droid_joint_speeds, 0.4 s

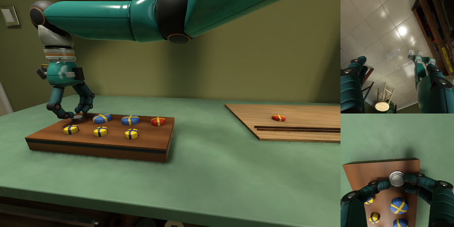R joints 98 32 -60 56 75 -93 91, 633 -93 47, 0 -1 -100, 66 -75 1, 23, tips 0 -21 129, 12 19 131, -12 20 131. L joints -43 96 101 119 -61 115 -48, 272 425 312, -1 1 -100, 12 -99 -1, 126, tips 0 75 145, 12 -74 147, -12 -74 147. Torso joints 410. Base. Head -40 21. Camera 171 -60 198, 71 -60 -36, -64 -77 0

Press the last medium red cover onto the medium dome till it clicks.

[-0.13, 0.51, 0.06, 0.75, 0.15, -0.13, 0.22, 0.69, 0.000, -0.019, 0.001, 0.000, 0.024, 0.000, 0.000, 0.020, 0.000, 0.00, 0.00, 0.01, 0.00, 0.00, 0.01, 0.00, 0.00, 0.000, 0.000, 0.000, 0.000, 0.000, 0.000, 0.000, 0.000, 0.000, -0.002, 0.000, 0.000, 0.000, 0.00, 0.00]
